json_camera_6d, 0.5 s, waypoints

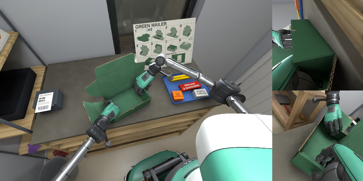R 46 8 750, 1 53 85, -84 47 -28, 14, tips 16 36 122, 21 65 124, 4 66 124, -13 65 122, -28 65 110. L -156 97 711, -44 -24 86, -85 42 -32, 0, tips 14 -37 124, 22 -50 125, 4 -50 124, -12 -49 122, -27 -48 109. Base. Camera 679, 1 -55 -84
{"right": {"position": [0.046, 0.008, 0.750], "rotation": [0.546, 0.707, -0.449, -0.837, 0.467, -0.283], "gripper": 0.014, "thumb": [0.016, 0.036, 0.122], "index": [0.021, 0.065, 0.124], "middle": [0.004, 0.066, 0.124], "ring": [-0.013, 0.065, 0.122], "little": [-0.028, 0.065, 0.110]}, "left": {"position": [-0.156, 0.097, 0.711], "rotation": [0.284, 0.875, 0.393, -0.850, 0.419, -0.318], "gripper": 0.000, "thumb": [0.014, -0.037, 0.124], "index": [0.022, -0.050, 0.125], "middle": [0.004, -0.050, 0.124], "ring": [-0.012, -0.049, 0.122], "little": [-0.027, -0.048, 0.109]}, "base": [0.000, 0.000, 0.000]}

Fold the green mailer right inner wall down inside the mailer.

{"right": {"position": [0.055, 0.006, 0.762], "rotation": [0.539, 0.708, -0.456, -0.832, 0.363, -0.420], "gripper": 0.000, "thumb": [0.019, 0.059, 0.111], "index": [0.020, 0.051, 0.120], "middle": [0.004, 0.059, 0.122], "ring": [-0.012, 0.060, 0.120], "little": [-0.028, 0.066, 0.110]}, "left": {"position": [-0.159, 0.099, 0.718], "rotation": [0.285, 0.875, 0.391, -0.849, 0.421, -0.321], "gripper": 0.000, "thumb": [0.021, -0.065, 0.112], "index": [0.018, -0.029, 0.116], "middle": [0.004, -0.046, 0.123], "ring": [-0.012, -0.048, 0.121], "little": [-0.027, -0.047, 0.108]}, "base": [0.000, 0.000, 0.000]}
